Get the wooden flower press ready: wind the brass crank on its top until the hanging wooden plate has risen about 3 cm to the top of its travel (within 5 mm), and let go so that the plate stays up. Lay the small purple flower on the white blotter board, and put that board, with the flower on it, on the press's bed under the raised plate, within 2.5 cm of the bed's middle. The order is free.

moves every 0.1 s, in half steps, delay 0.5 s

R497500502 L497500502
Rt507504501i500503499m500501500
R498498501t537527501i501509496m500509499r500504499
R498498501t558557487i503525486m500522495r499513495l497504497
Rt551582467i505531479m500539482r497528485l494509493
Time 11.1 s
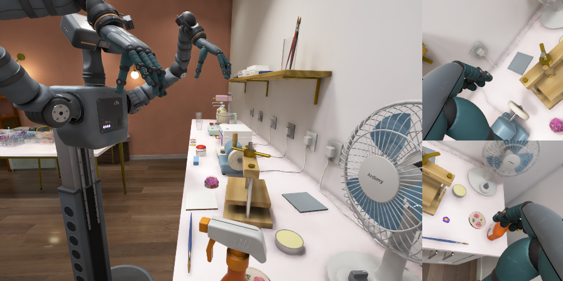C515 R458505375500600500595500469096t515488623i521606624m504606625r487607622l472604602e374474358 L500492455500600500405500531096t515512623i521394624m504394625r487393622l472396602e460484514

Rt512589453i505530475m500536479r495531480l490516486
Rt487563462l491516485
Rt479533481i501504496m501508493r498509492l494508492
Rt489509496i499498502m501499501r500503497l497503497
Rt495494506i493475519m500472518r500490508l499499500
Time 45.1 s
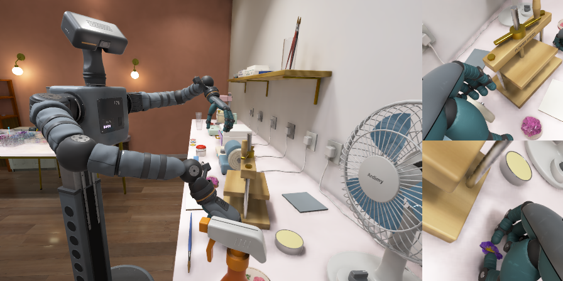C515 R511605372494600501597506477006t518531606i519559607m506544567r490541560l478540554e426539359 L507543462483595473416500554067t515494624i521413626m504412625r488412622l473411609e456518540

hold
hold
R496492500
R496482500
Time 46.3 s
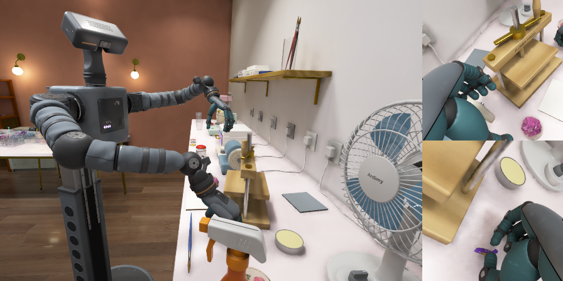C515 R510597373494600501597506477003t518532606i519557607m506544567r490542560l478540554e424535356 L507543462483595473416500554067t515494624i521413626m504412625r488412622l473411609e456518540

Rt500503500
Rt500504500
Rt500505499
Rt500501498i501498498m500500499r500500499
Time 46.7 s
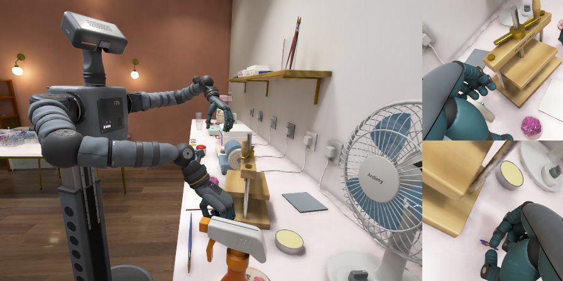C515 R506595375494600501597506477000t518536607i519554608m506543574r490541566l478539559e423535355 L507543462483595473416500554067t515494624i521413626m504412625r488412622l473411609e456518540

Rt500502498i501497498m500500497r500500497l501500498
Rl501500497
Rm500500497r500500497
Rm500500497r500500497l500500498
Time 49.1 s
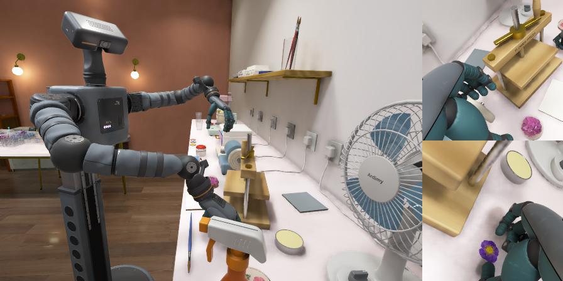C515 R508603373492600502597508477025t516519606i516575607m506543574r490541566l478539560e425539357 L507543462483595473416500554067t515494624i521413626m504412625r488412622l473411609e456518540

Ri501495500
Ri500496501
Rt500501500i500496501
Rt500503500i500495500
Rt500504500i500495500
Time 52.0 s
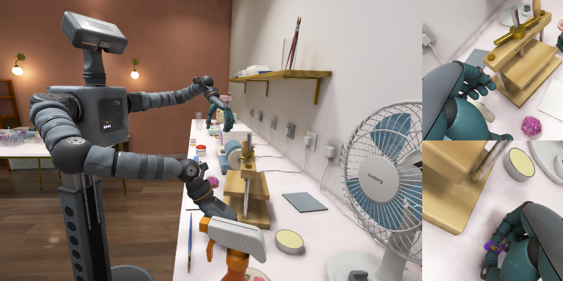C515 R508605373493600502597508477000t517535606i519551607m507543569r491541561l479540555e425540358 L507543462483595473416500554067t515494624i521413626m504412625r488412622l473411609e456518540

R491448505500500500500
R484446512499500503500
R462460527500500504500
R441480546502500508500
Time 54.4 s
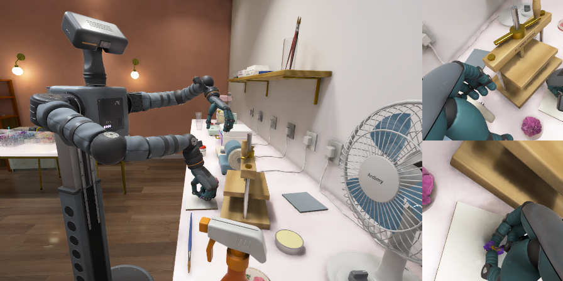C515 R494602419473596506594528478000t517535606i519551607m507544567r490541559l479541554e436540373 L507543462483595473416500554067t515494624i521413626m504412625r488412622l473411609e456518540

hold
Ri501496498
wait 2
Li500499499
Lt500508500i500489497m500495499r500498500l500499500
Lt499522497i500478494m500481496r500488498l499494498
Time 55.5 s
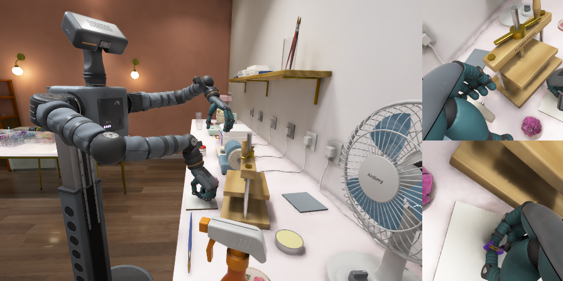C515 R493602419473596506594528478000t517535606i520550607m507544567r490541559l479541554e436540372 L507543462483595473416500554067t515494624i521412625m504412625r488412622l473411609e456518540

Lt501504495r500490494
Lt501501498r500496497
Rt500501500i500498499 Lt501496504i500504504m501505504r500505504l501503503
Rt500501500i500499500 Lm501505504r500506505l501503503
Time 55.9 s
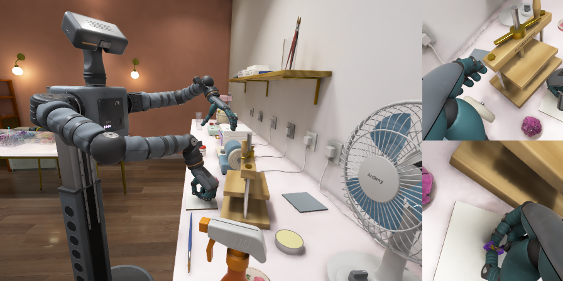C515 R493602419473596506594528478000t517535606i520550607m507544567r490541559l479541554e436540372 L507543462483595473416500554096t515530613i521378612m504380615r487383613l472393600e456518540

Rt500499500i500501500 Lt500495504m500505504
Rt500498500i500502500 Lt500496503i500506504m500504504r500505504
Rt500497500i500503500 Lt500496503i500505504m500504504
Rt500497500i500503500
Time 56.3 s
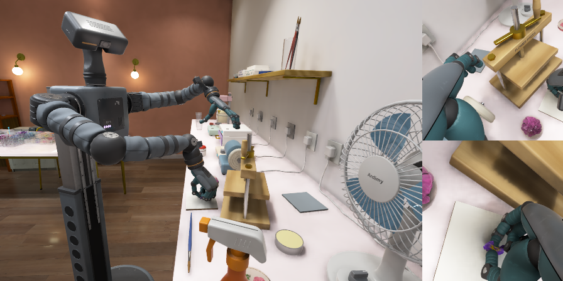C515 R493602419473596506594528478000t517535606i520550607m507544567r490541559l479541554e436540372 L507543462483595473416500554096t515536607i521371607m503370608r487370605l471379589e456518540

Rt500493501i499512500m500500502r500500502l500500502 Lt500497502
Rt499489500i497520500m500499505r500500503 Li500502501m500502501
Rt499491499i497524499m500500505r500500504l500500503 Lt500501499i500501500m500501500
R496500498501500502500t499493500i496521499m499500505 Lt500501500i500500499
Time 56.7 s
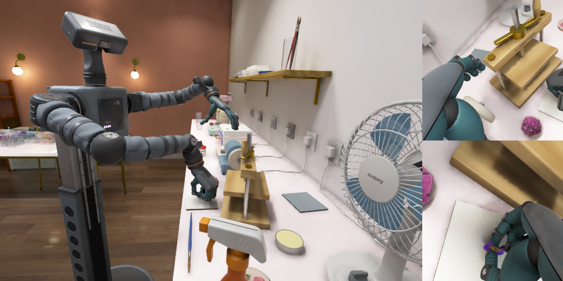C515 R493602419473596506594528478000t517533606i520552607m507544567r490541559l479541554e436540372 L507543462483595473416500554096t515530613i521378614m504377615r488378612l472384593e456518540

R498502497t500498500i497515499r500500502 Lt499500500i500499500
Rt500500501i497509501r500500502l500500501 Li500499500
Rt500501500i498505502m500500501 Lt500499500
Ri498502503r500500502l500499501
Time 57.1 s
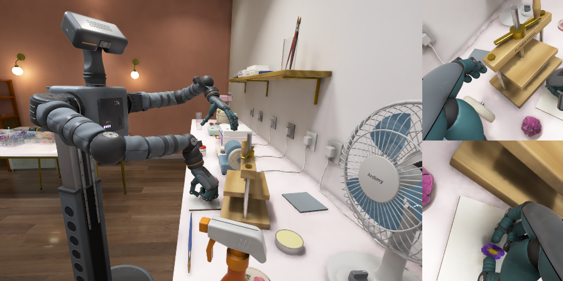C515 R494602419473596506594527478015t517524607i518565606m507544570r490541561l478541555e436540372 L507543462483595473416500554096t516527615i521380615m504379616r488379613l472384593e456518540

Ri498501504r500499501
Ri499500504r500499501
Ri499499503r500499501l501499501
Ri499498503
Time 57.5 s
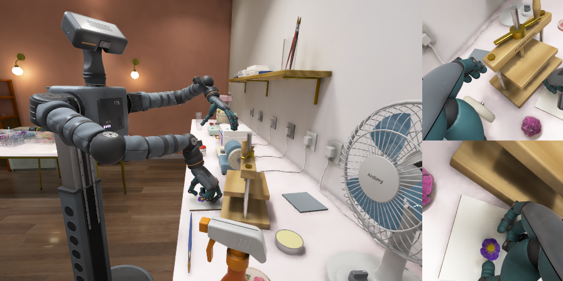C515 R494602419473596506594528479026t517521607i516579604m506544573r490541564l478541557e436540372 L507543462483595473416500554096t515527615i521380615m504380616r488379613l472384593e457518540

Ri499498502
Ri499498502l500500501
Ri499498501
hold
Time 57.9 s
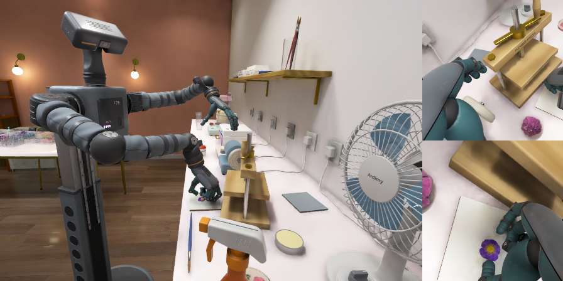C515 R494601419474596506594527479024t516521606i516577607m506544574r490540565l478540558e436540372 L507543462483595473416500554096t515527614i521380615m504380616r488379613l472384593e457518540

Ri499499501
hold
hold
hold
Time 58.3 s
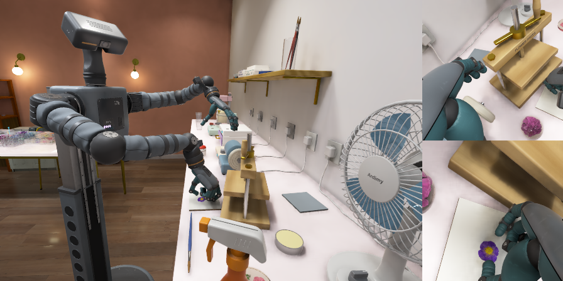C515 R494601419474596506594527479022t516522606i516574608m506544574r490540566l478539559e436540372 L507543462483595473416500554096t515527614i521380615m504380616r488379613l472384593e457518540

R492496498 L496504493502504499500
R493474500i499501500 L491518477502512496500
R496442498e507466496 L487534461505520492500
R494416494i500500499 L481548448506526490500
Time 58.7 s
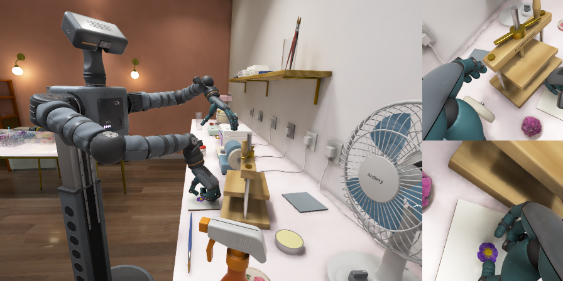C515 R494602419473596506594527478021t516522606i517572608m506544574r490540566l478539560e436540372 L507543462483595473416500554096t515527614i521380615m504380616r488379613l472384593e457518540

R485408483499498498500 L481554440506532487500
R472414461499498494500 L478558436506534487500
R461426442498498489500 L478558436506534487500
R451440429497496488500 L478558436506534487500
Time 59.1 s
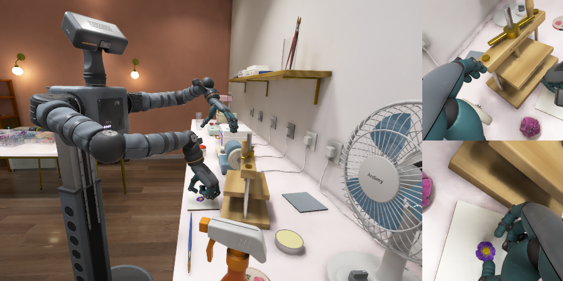C515 R494595419473596506594528478022t516521606i516573609m506544574r490540566l478539560e437536371 L506547458483596477421501561096t515527614i521380615m504380616r488379613l472384593e458519538

R446450425497494488500 L479558438506534487500
R445454423498496489500e425478435 L478560439508534486500e528520446
R448452424497496488500e419478441 L478560439508534486500e526518443
R448452424497496488500e413484447 L481558440506534487500
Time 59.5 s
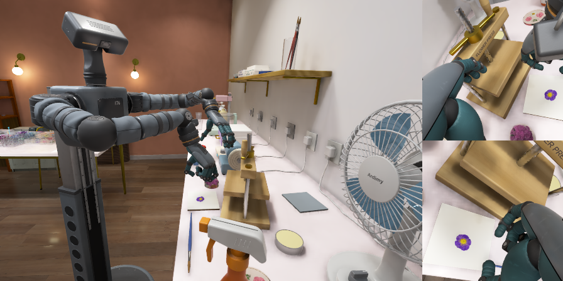C515 R489577411477597505595523479022t516521606i516572608m506544574r490540566l478539560e431528362 L502560445488598485440504580096t515527614i521380615m504380616r488379613l472384593e464523531

R448454424497496488500e405488454 L480560442507532489500
R447456427498496489500 L479564449507530489500
R452458435498496489500 L480564463504526491500
R463466450498496492500 L485558483502518492500
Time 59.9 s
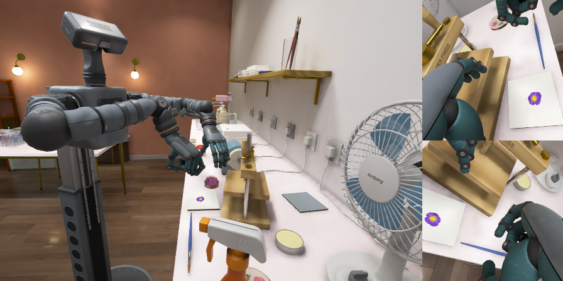C515 R479567396486599503597514482022t516521606i516572608m506544574r490540566l478539560e419524350 L499572433494600493460504592096t515527614i521380615m504380616r488379613l472384593e469527523

R476478468497498495500 L490544499501510495500
R491490489 L495520503
R498498501500500500500
R499500503 L499498503
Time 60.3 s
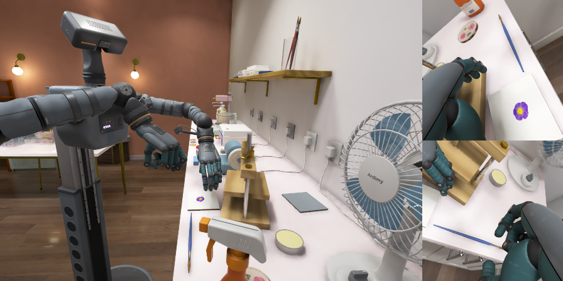C515 R467556377497600501599503485022t516521606i516572608m506544574r490540566l478539560e393521338 L494588420501600499486501599096t515527614i521380615m504380616r488379613l472384593e473534508

hold
hold
hold
R499498505 L499500505500502500500
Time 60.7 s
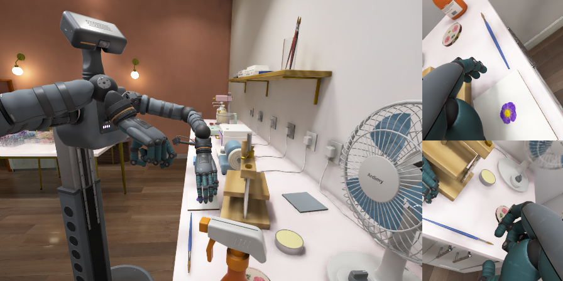C515 R464553373500600499599500486022t516521606i516572608m506544574r490540566l478539560e386520337 L493594419504600500491500600096t515527614i521380615m504380616r488379613l472384593e473537507

L500500507
R499500505
hold
hold
R499498503
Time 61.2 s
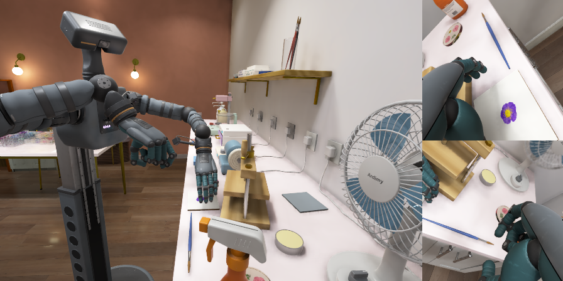C515 R464553373499600500599500486022t516521606i516572608m506544574r490540566l478539560e386520337 L493594419504600500491501600096t515527614i521380615m504380616r488379613l472384593e473537507

L501506502
L504520500
L504528500
L501524502
L499518503
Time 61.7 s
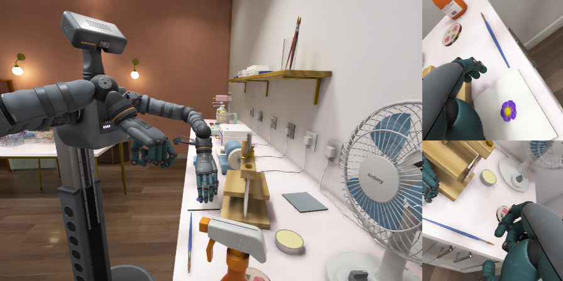C515 R464553373499600500599501486022t516521606i516572608m506544574r490540566l478539560e387520338 L494594420504600500492500600096t515527614i521380615m504380616r488379613l472384593e473537507

L498516501
L498516501
L498514501
L498512504
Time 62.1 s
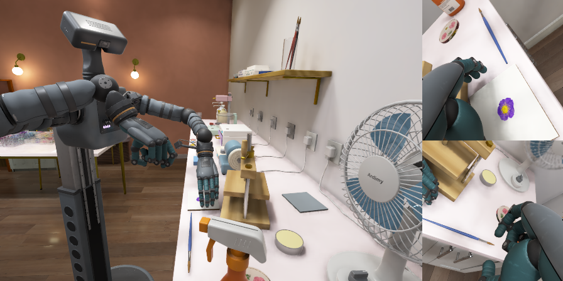C515 R464553373499600500599501486022t516521606i516572608m506544574r490540566l478539560e387520338 L495599419504600500492500600096t515527614i521380615m504380616r488379613l472384593e472540506

hold
hold
hold
Lt500496503i500506504m500504504r500505503l500505505
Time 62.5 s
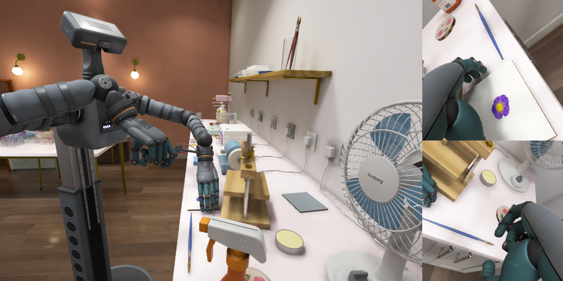C515 R464553373499600500599500486022t516521606i516572608m506544574r490540566l478539560e387520338 L495602419504600500492500600096t515527614i521380615m504380616r488379613l472384593e472542505

L498500501t500495503
Lm500505504r500504503
L498502504i500504503m500507504r500504503
Li500503502
Lt500497502
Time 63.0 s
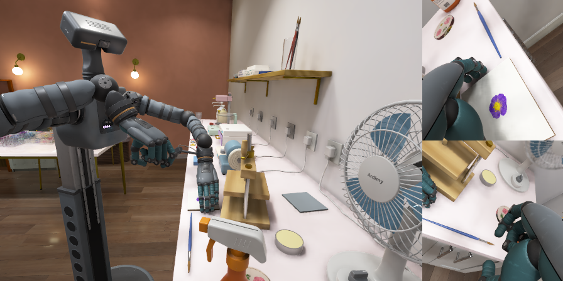C515 R464553373499600500599500486022t516521606i516572608m506544574r490540566l478539560e387520338 L495603419504600500492501600096t515527614i521380615m504379616r488379613l472384593e472542505

Lt500497502i500503501m500504501
Lt500495502i500504501m500505501
Lt500493503i500504502m500506502
L498504504
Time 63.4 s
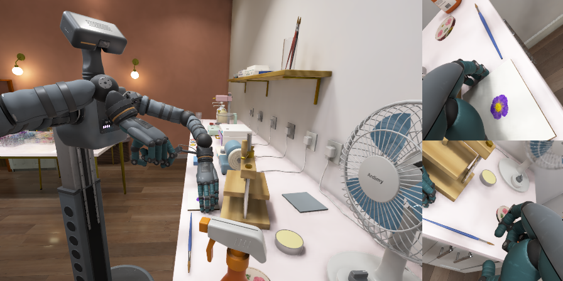C515 R464553373499600500599500486022t516521606i516572608m506544574r490540566l478539560e387520338 L495602419504600499492501600096t515523617i521385619m504381619r488385617l472390599e472542505

L498504504
L498504504t500494502i500506503m500506502r500507504l500506504
Lm500505502r500508504
Lt500496501i500505502
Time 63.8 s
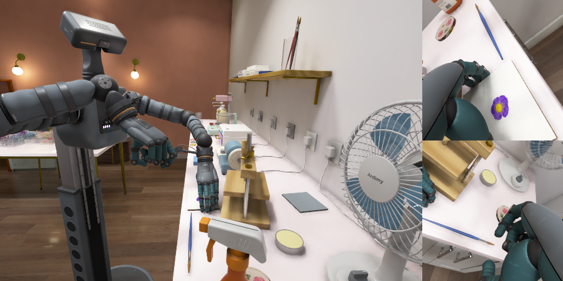C515 R464553373499600500599500486022t516521606i516572608m506544574r490540566l478539560e387520338 L495602419504600499492501600096t515522618i521388620m504383620r488386618l472390599e472542505

Lt500497501r500501500
Lt499494502i500505502
Lt499493502i500506502
Lr500501500
Lm500504501
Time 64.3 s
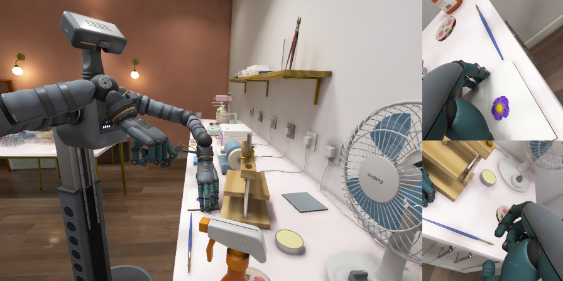C515 R464553373499600500599500486022t516521606i516572608m506544574r490540566l478539560e387520338 L495602419504600499492502600096t516520618i521389622m504385621r488390620l473396603e472542505

hold
L498502504
L498500504502498499500
L495498503501498495500
L495494503501500490500e502490503
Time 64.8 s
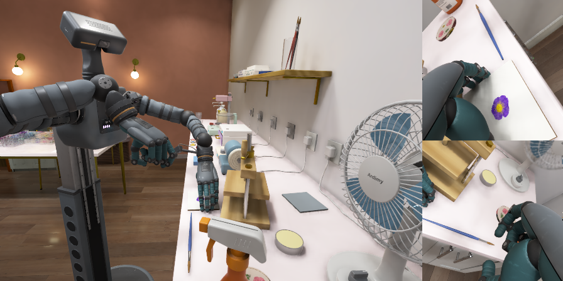C515 R464553373499600500599500486022t516521606i516572608m506544574r490540566l478539560e387520338 L495602419504600499492502600096t516519619i521388621m504385621r488389619l473397603e472542505

L495492503501500486500
L494488501500500481500
L491486501501500478500
L494488501501500478500
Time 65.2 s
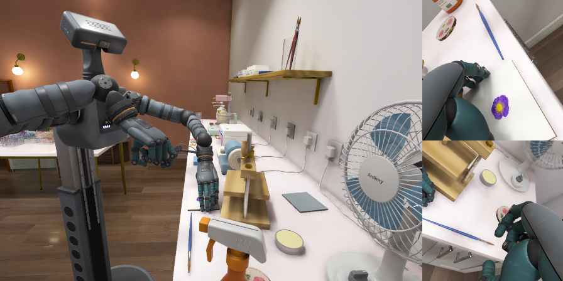C515 R464553373499600500599501486022t516521606i516572608m506544574r490540566l478539560e387520338 L495602419505600499491501600096t515518619i521388621m504386621r488389619l473397603e472542505

L494490501501500478500
L498492501500502481500
L506492499499508487500
L512496500500512493500
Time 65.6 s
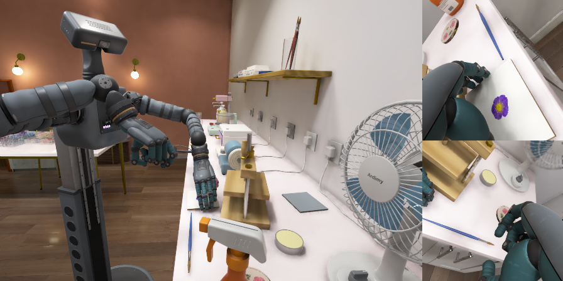C515 R464553373499600500599501486022t516521606i516572608m506544574r490540566l478539560e387520338 L494600419519598500491502600096t515518619i521388621m504387621r488390619l473397603e472540507

L516498500501514497500
L517500497500516500500e507480489
L519498496500516500500
L520498498500516500500
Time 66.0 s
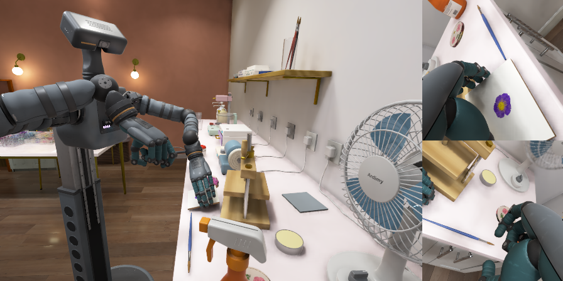C515 R464553373499600500599500486022t516521606i516572608m506544574r490540566l478539560e387520338 L495598419533594500494502600096t515518619i521388621m504387621r488390619l473397603e472540508

L518500499500516500500
L518498499499512503500t500496501i499508503m500501500
L513500499501508506500
L509502499501504506500
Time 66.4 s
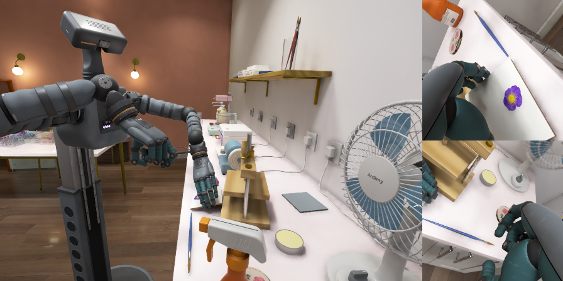C515 R464553373499600500599500486022t516521606i516572608m506544574r490540566l478539560e387520338 L500598418533594496506502600096t515518619i521388621m504387621r488390619l473397603e473536507

L503502501500502507500
L499500503500500507500
L499500503
hold
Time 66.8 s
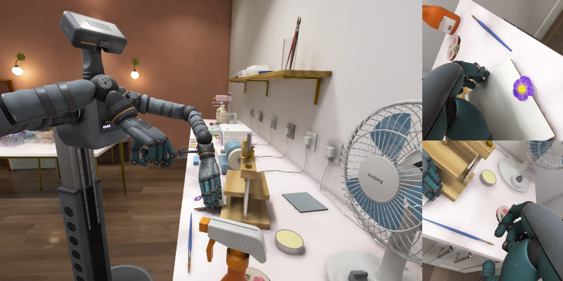C515 R464553373499600500599501486022t516521606i516572608m506544574r490540566l478539560e387520338 L504598417530595494515502599096t516518619i521388621m504387621r488390619l473397603e474536504

hold
hold
hold
hold
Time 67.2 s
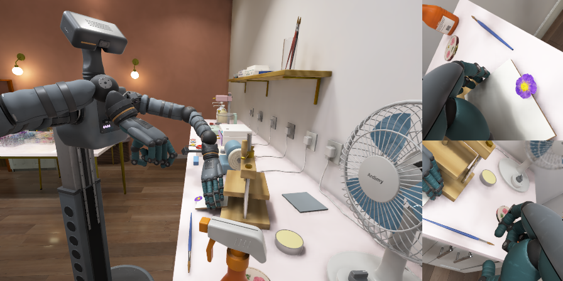C515 R464553373499600500599500486022t516521606i516572608m506544574r490540566l478539560e387520338 L504598417526596494516502599096t516518619i521388621m504387621r488390619l473397603e474536503

L498502504
hold
hold
hold
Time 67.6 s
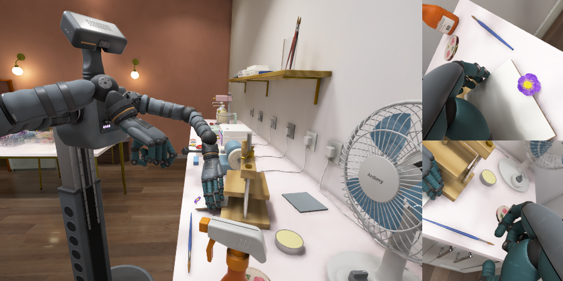C515 R464553373499600500599500486022t516521606i516572608m506544574r490540566l478539560e387520338 L504598417526596494516502599096t516518619i521388621m504387621r488390619l473397603e474536503

L499500503
hold
hold
Lt499497501i500508503
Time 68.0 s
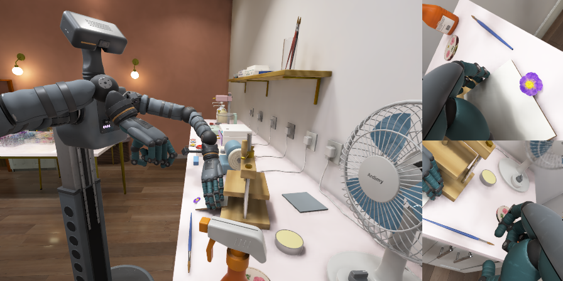C515 R464553373499600500599500486022t516521606i516572608m506544574r490540566l478539560e387520338 L504598417526596493516502599096t516518619i521388621m504387621r487389619l473397603e474537503

Lt499499500i500503501m500501500r500501500
Lt500501500i500499500m500499500r500499500l500499500
Lt500501499i500498499m500498499r500498499
Lt499502499m500498498r500498499l500498499
